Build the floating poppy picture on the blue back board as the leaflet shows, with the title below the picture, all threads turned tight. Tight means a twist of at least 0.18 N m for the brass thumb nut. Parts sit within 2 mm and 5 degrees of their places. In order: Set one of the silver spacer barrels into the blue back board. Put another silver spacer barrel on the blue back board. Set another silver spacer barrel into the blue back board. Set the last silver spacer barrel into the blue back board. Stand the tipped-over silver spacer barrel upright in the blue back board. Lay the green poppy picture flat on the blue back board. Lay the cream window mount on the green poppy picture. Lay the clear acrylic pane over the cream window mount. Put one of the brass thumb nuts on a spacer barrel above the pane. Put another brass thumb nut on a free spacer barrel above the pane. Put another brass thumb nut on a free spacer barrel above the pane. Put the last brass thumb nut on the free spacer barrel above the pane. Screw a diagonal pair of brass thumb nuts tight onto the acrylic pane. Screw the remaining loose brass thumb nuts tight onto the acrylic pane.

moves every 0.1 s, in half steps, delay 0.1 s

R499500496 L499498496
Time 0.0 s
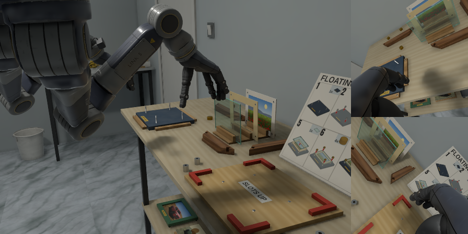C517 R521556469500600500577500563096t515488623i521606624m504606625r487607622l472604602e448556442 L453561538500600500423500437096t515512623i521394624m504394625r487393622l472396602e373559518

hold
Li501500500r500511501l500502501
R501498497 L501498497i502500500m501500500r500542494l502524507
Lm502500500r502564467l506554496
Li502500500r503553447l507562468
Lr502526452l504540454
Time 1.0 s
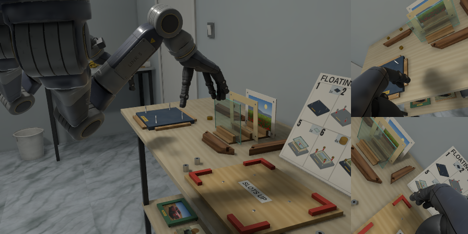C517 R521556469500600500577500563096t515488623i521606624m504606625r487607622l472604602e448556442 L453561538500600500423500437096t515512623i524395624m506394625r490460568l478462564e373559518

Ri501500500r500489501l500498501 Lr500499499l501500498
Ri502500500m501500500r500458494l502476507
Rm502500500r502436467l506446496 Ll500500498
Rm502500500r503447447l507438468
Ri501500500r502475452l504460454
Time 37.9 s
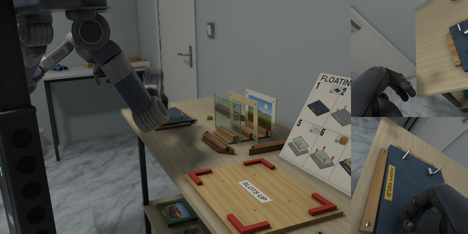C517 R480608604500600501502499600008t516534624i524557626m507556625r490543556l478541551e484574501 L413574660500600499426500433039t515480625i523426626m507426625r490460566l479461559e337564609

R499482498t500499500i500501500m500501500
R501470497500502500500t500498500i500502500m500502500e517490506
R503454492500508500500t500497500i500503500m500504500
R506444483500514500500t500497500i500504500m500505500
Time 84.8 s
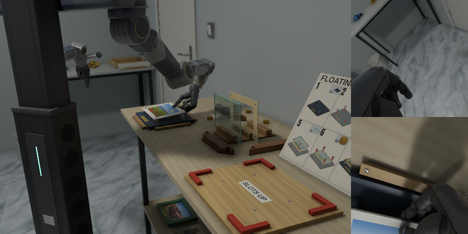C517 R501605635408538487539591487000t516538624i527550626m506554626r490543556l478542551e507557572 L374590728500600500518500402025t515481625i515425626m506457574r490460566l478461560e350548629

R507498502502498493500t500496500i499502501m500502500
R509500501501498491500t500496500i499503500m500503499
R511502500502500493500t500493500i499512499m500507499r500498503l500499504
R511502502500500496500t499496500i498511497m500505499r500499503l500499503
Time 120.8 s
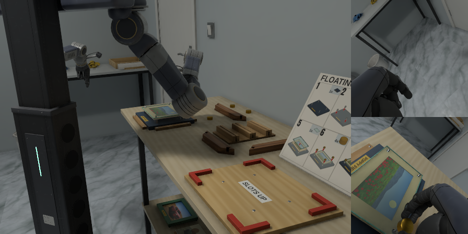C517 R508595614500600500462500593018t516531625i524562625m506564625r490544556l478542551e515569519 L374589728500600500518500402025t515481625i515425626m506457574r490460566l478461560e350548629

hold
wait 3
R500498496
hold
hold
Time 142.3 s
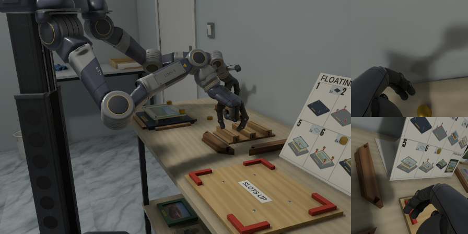C517 R548589512500600499590500457040t515519625i523574625m506574625r490541565l479539560e462564480 L572605672500600500435500424045t515483625i524423626m506423625r490460566l478461560e475552650

L499518496t500496500i500505500
L500534496t500497500i500505500m500504500r500500501
L499534498i500501500m500501500
L497526499t500493499i500503499m500503499r500499499l500499498
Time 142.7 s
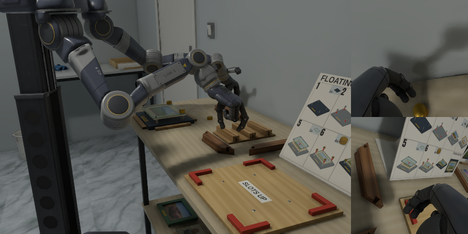C517 R548589512500600499590500457040t515519625i523574625m506574625r490541565l479539560e462564480 L572610671500600500435500424035t515478624i524428625m506429625r490460566l479461560e475552649

L497512499t499500500i500501500m500501500r500499500l500499500
Lt500495499i500503499m500503499r500500499l500500499
Lt500502501i500500501m500500501r500500501l500500501
Lt500497500i500501500m500501500r500501500l500501500
Lt500502501i500499501m500499501r500500501
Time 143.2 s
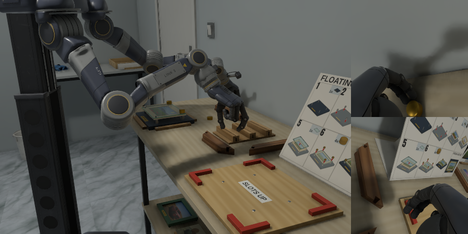C517 R548589512500600499590500457040t515519625i523574625m506574625r490541565l479539560e462564480 L572613671500600500435500424028t515474624i524431625m506431625r490460566l479461559e476553648

hold
L497498499t500496500i500505500m500505500
L497500499
Lt500495500i500506500m500506500
Lt500501500i500505500m500505500
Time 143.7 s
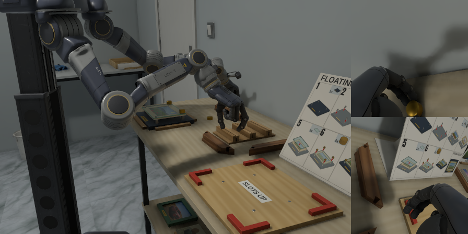C517 R548589512500600499590500457040t515519625i523574625m506574625r490541565l479539560e462564480 L572614671500600500435500424022t515471624i524435625m506435625r490460566l479461559e476553648

Lt500497499i500502499m500502499
Lt501489497i499504498m500504498r500500497l500499498
Lt502480494i499505498m500506497l501500497
Lt502480494i499507498m500507497r500500497l501499497
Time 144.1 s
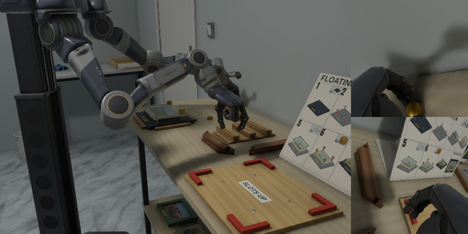C517 R548590512500600499590500457040t515519625i523574625m506574625r490541565l479539560e462564480 L572614671500600500435500424019t515471624i524436625m506436625r490460565l478461558e476553648

Li499509498m500508497r500500497l501499497
Lt501483495r500500497
Lr500500497l500500498
Li498509497r500500497l500500498
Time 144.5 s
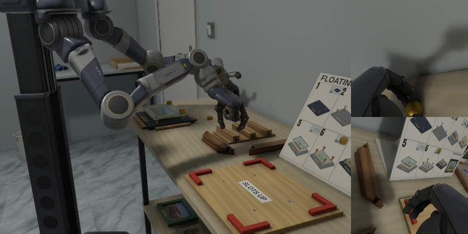C517 R548589512500600499590500457040t515519625i523574625m506574625r490541565l479539560e462564480 L572614671500600500435500424018t515469624i524436625m506436625r490460561l479460555e476553648

hold
Lr500499497l500499498
L496484495500504500500
L494462490500508500500e489496517
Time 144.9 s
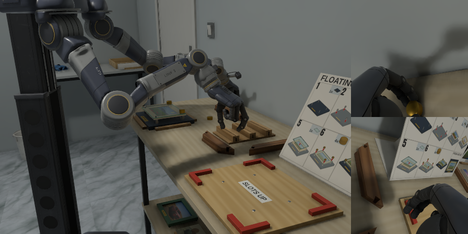C517 R548590512500600499590500457040t515519625i523574625m506574625r490541565l479539560e462564480 L572613671500600500435500424018t515470624i524436625m506436625r490459558l479460553e476553648

L483450472500514500500r499499498l500499499
L469452441500520500500
L458460420500524500500
L456462414500526500500r500498499
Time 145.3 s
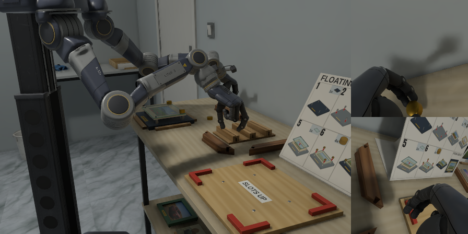C517 R548589512500600499590500457040t515519625i523574625m506574625r490541565l479539560e462564480 L568604662500600500426500433018t515470624i524436625m506436625r490458556l478458551e470556652

L456464412500526500500e468524501
L456466412500526500500e475520501
L456468412498526501500e481518496
L456466412499526503500e486514492
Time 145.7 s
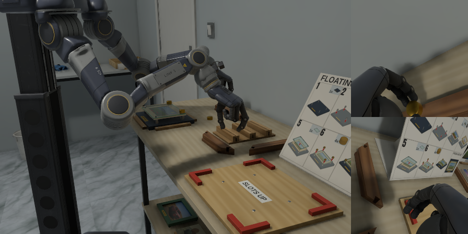C517 R548590511500600499590500457040t515519625i523574625m506574625r490541565l479539560e462564480 L558596643501600501414501449018t515470624i524436625m506436625r490457556l478458551e461562652

L460468417501524502500e493510492
L464472428500520500500e495506493
L475480452498514501500
L488492479
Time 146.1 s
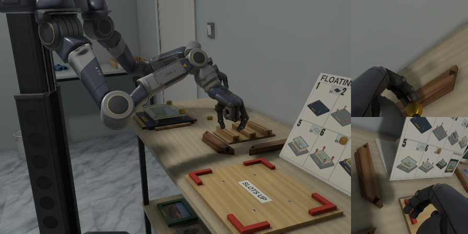C517 R548589511500600500590500457040t515519625i523574625m506574625r490541565l479539560e462564480 L550590627501600501407501464018t515470624i524436625m506436625r490457556l478458551e458565651

hold
hold
hold
hold
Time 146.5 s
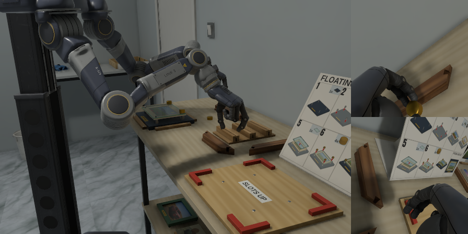C517 R548590512500600499590500457040t515519625i523574625m506574625r490541565l479539560e462564480 L549590626500600500406500465018t515470624i524436625m506436625r490457556l478458551e458565651

B499500501
B496505509
B489512523
B480521539
B473527553
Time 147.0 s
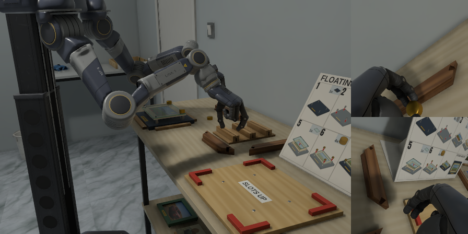C517 R548590517500600500592500460040t515519625i523574625m506574625r490541565l479539560e463564484 L546590631500600501408500462018t515470624i524436625m506436625r490457556l478458551e453565655

B468532562
B466534567
B466534567
B469531562
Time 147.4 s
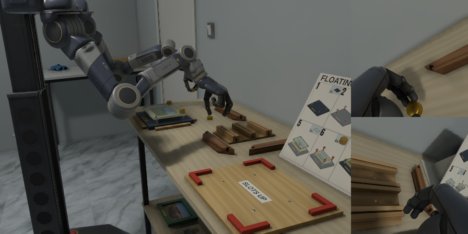C517 R539589560500600499597500477040t515519625i523574625m506574625r490541565l479539560e463564510 L516590671500600500416500445018t515470624i524436625m506436625r490457556l478458551e422565676

B473526553
B480520541
B488513526
B495505510
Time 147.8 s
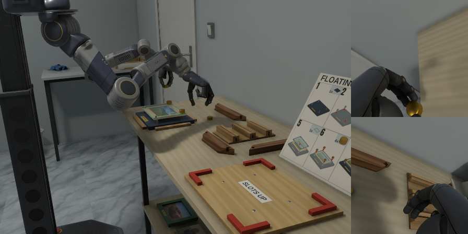C517 R526589594500600499600499493040t515519625i523574625m506574625r490541565l479539560e459564533 L485589701500600499426500432018t515470624i524436625m506436625r490457556l478458551e392565690

hold
hold
hold
hold
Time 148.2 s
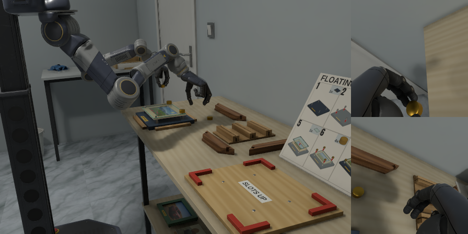C517 R526590597500600500600500495040t515519625i523574625m506574625r490541565l479539560e458564535 L483590703500600500427500431018t515470624i524436625m506436625r490457556l478458551e389565691

hold
hold
hold
L501498497
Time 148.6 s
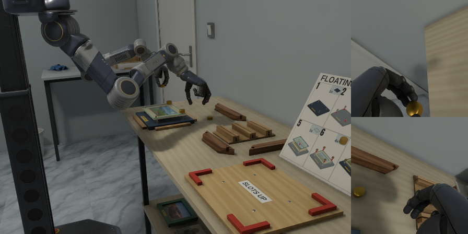C517 R525589597500600499600500495040t515519625i523574625m506574625r490541565l479539560e458564535 L481589703500600500428500431018t515470624i524436625m506436625r490457556l478458551e388565691

hold
R499500503500498500500t500499500i500502500m500502500 L495498491500502500500
R506508517500486500500 L486500463500506500500
R517516532500476500500 L476502432500512500500
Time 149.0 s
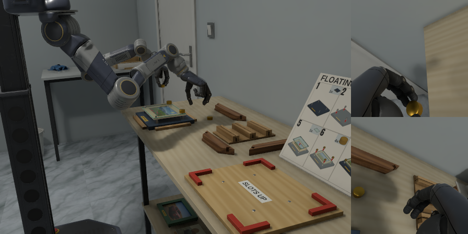C517 R525590598500600500600500496040t515519625i523574625m506574625r490541565l479539560e458564535 L482589702500600500427500432018t515470624i524436625m506436625r490457556l478458551e388565691

R521520539500470500500 L472502410500518500500
R522520541502468499500 L470502400500520500500e482522475
R523520543502466499500 L467502397500520500500t503483494m500509496
R524520545502466499500 L468502399501520502500
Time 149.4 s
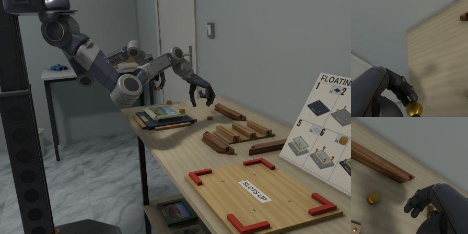C517 R530594606500600499599500517043t515518625i523576625m506576625r490541565l479539560e461562537 L476590684500600500419500441018t515470624i524436625m506436625r490457556l478458551e384571685

R524520545502466499500 L468502399501520502500
R521522543500466500500 L467502397500520500500e494516474
R521522543500468500500 L467502397500520500500e496512478
R522522541502468499500 L470504404498520501500
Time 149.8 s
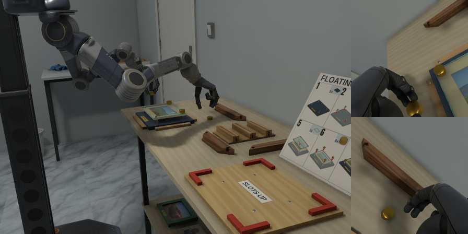C517 R535599616499600499591501542043t515518625i523576625m506576625r490541565l479539560e465558542 L469591662500600501411501454018t516470624i524436625m507437625r490457556l478458551e381575678

R515524528502472499500 L477514429498516501500
R508526516501480497500 L484522459500510500500
R502516506501490497500 L493516481500506500500
R498504501 L496508495t501483495m499508497
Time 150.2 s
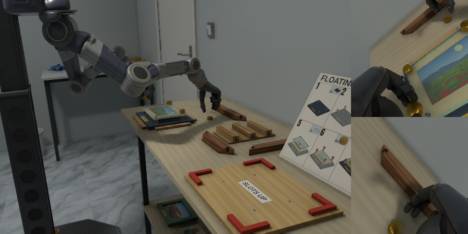C517 R539605623500600499580500560043t515518625i523576625m506576625r490541566l479539560e468555547 L464594646500600500407500464018t517470624i524436625m507437625r490457556l478458551e378578673

hold
hold
hold
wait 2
L498498501
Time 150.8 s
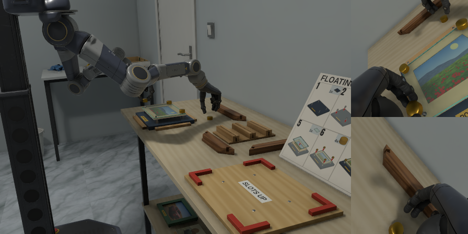C517 R539606623500600500580500561043t515518625i523576625m506576625r490541566l479539560e467555547 L464595646500600500406500465018t516470624i524436625m506437625r490457556l478458551e378578672

hold
L498500501t500483495
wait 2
L496510501
L494522502
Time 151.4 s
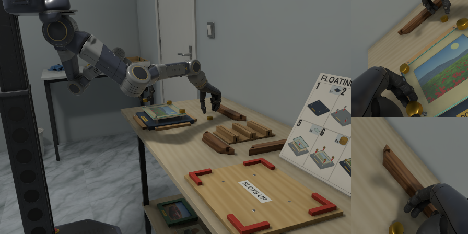C517 R539606623500600500580500561043t515518625i523576625m506576625r490541566l479539560e467555547 L464595646500600500406500465018t515470624i524436625m506437625r490457556l478458551e377578672

L494524500
L497518499
L497514499
L497512499
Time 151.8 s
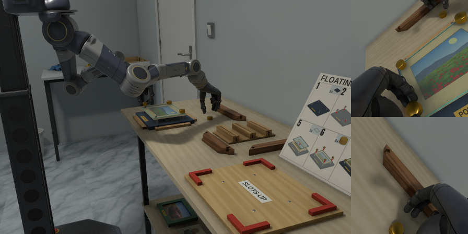C517 R539606623500600500580500561043t515518625i523576625m506576625r490541566l479539560e467555547 L463600646500600500406500465018t515470624i524436625m506437625r490457556l478458551e374580670

L497506499
L498502501500506500500
L498502501500546500500e489480549
L498502501500588500500
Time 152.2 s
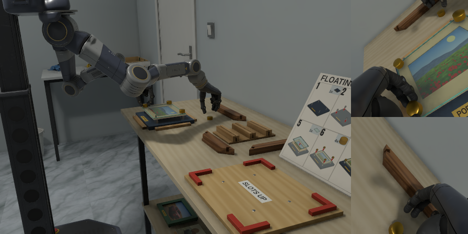C517 R539606623500600500580500561043t515518625i523576625m506576625r490541566l479539560e467555547 L463601646500600500406500467018t515470624i524436625m506437625r490457556l478458551e372580669

L498504501500604500500
L498504501499606503500
L496504501499604503500
L497504499498604501500
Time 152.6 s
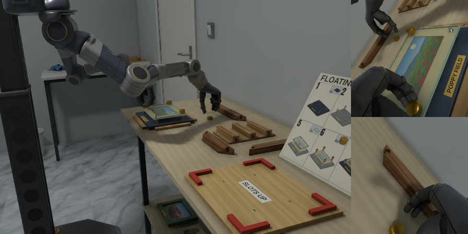C517 R539606623500600500580500561043t515518625i523576625m506576625r490541566l479539560e467555547 L463601646499600501407499537018t515469624i524436625m505437625r490457556l478458551e373567691

L497504499500606500500
L497502499500606500500
L497500499497574499500
L497500499497530499500
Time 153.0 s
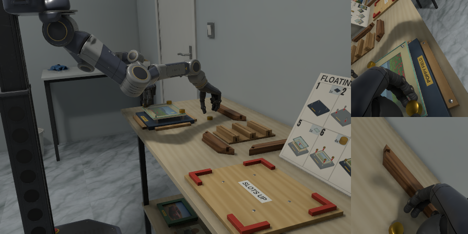C517 R539606623500600500580500561043t515518625i523576625m506576625r490541566l479539560e467555547 L464601646500600501461499592018t515469624i524436625m505437625r490457556l478458551e386554703

hold
hold
R497516499t500504500i500498500m500497500
R497534499t500506500i500495500m500495500
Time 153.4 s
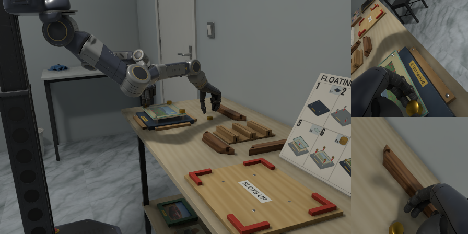C517 R539606623500600500580500561043t515518625i523576625m506576625r490541566l479539560e467555547 L464601646501600500473500596018t515469624i524436625m505437625r490457556l478458551e389553703

R497536499m500495500
R497526499i500495500m500496500
R497512499t500506499i500498500m500497499
Rt500500499m500499500
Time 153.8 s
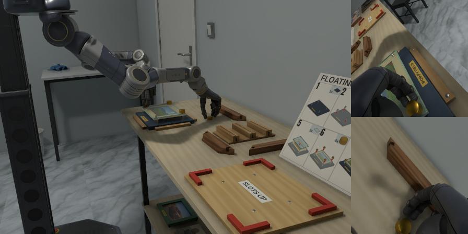C517 R539613623500600500580500561032t515524625i523571625m506571625r490541566l479539560e466557548 L464601646501600500473500596018t515469624i524436625m505437625r490457556l478458551e389553703

Rt500499500
hold
Rt500503500i500496500m500496500 Lt500488496i499508498m501505498
R497500499t500505500i500495500m500495500 L497498499t500496499i500503499m500502499
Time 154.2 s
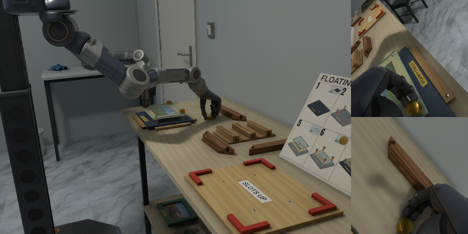C517 R539613623500600500580500561031t515524624i523570625m506570625r490541566l479539560e466557548 L464601646501600500473500596018t515469624i524436625m505437625r490457556l478458551e389553703

Rt500505500m500495500 L497494499501502502500t500501500i500499500m500499500
Rt500504500i500495500m500495500 L497484499t500502500i500498500m499498500
Rt500501500i500495500m500495500 L497472499500498500500t500503500i500497500m500497500
R497498499i500499500m500499500 L495460504499488498500t500504500i500496500m500496500
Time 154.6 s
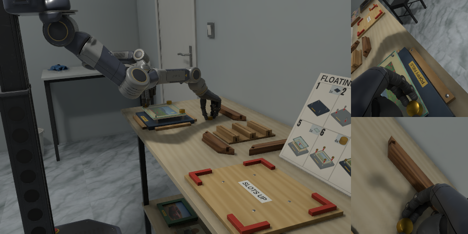C517 R539613623500600500580500561022t515528625i523565625m506565626r490541566l479539560e466557548 L464600646500600500474500597021t515471624i524434625m505435625r490457556l478458551e390552703

Rt501508498i500498499m500497498l500501499 L494458511500476500500t500509500i500492500m501492500r500502504l500501502
Rt501517495i499496498m500495497r500500497l500500498 L488466526500468500500i499494500r500501503l501502505
R497494499501498502500t502520493i499492497m500492496l501500497 L481476539500464500500i499496500r500502507l500501504
R493470498500492500500t501518494l501500497e509488490 L477482547500464500500r500500504e443500509
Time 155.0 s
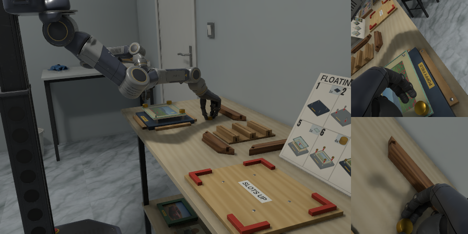C517 R539613623500600500580500561019t515529624i524564625m506564625r490541565l479539559e466557548 L462592650500600500459500591035t515478624i524428625m506428625r490458558l478460553e385551705

R485444495500486500500i499491498m500490497r500500497e510488477 L479484547500464500500i500499500m500499500r500500504l500500502e445498506
R460426485500478500500m500490496l500500497e502498461 L479484545500462500500r500500502e448500503
R438422477500470500500i498491497r500500497e493506449 L479484545500462500500r500500502
R425424473500466500500r500500497l500500498e489506449 L480484542502464499500r500500502l500500502
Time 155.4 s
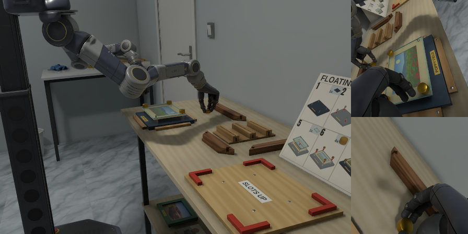C517 R535603622500600500573500569018t515531624i524564625m506564625r490540561l479539556e467556543 L458589660500600500435500576039t515480624i524426625m506426625r490459563l478460557e371551706

R421426473501466502500l500501498e488504453 L480484542500464500500r500500502
R414436471501466502500r500501497e485508456 L480486544500464500500r500501501
R407448469499466503500e480510458 L480486544501464502500r500501501l501500501
R402464467498464501500l500501499e474514461 L480484544501464502500
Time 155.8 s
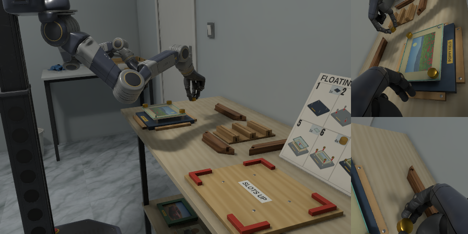C517 R518587616501600501553499585018t515531624i524563625m506564625r490541558l479540553e463558531 L454585670501600500416501555040t515480624i524426625m506426625r490459565l478460559e360552705

R398478464500464500500e466520462 L480484544502464499500l501501501
R396490463501466502500r499501499l500501499e459526465 L480486542502464499500
R396502465499466503500e452528469 L480486542500464500500
R404524468499464503500e446532476 L480484544500462500500
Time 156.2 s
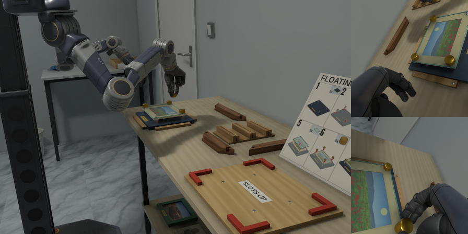C517 R496582609501600500530499596018t515531624i524563625m506564625r490541557l478541552e455563522 L450582680500600500404500529040t515480624i524426625m506426625r490460566l479461560e352552703

R420544475499464503500e443532481 L481484546500462500500
R451554484501472502500e456526491 L481486546501464502500
R480552493501482502500 L480484544501464502500
R495534498 L479484547502464499500
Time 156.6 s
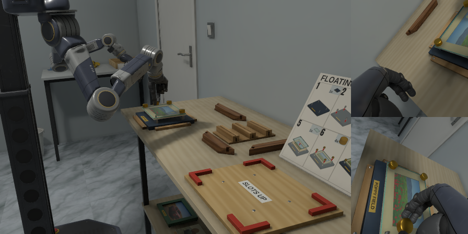C517 R480590604500600500505500600018t515531624i524563625m506564625r490542556l478541551e443570518 L446579690500600500400500501040t515480624i524426625m506426625r490460566l479461560e347552701

R499512498498498501500 L479484547502464499500
L479484545500464500500
R499500498 L480484542500468500500
L486490525500482500500
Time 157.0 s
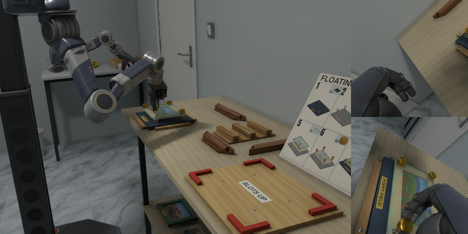C517 R479595604500600500501500600018t515531624i524563625m506564625r490542556l478541551e441571518 L442576701500600500404500473040t515480624i524426625m506426625r490460566l479461560e344553699

hold
hold
L501500497501500502500
hold
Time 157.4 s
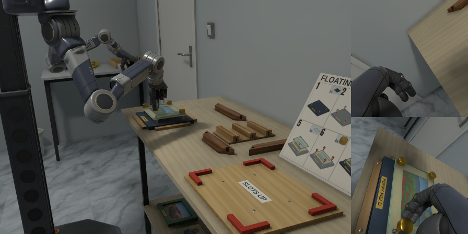C517 R479595604500600500502500600018t515531624i524563625m506564625r490542556l478541551e441571518 L440574705500600500406500465040t515480624i524426625m506426625r490460566l479461560e343553698

hold
R497510497 L497498499
R497520497502500499500
R499522496
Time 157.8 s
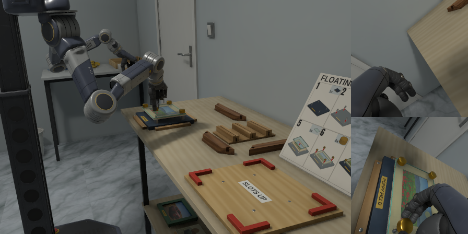C517 R479596604500600500502500600018t515531624i524563625m506564625r490542556l478541551e441571518 L441575705499600500406499465040t515480624i524426625m506426625r490460566l479461560e344553699

R499518498
R499514498
R499510498
R499506498
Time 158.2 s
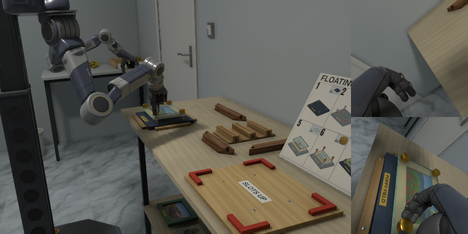C517 R479600603500600500502500600018t515531624i524563625m506564625r490542556l478541551e438573519 L440574705499600500406499465040t515480624i524426625m506426625r490460566l479461560e343553699

R497504499500506500500
R497502499500546500500
R497502499498586501500
R497502499500604500500
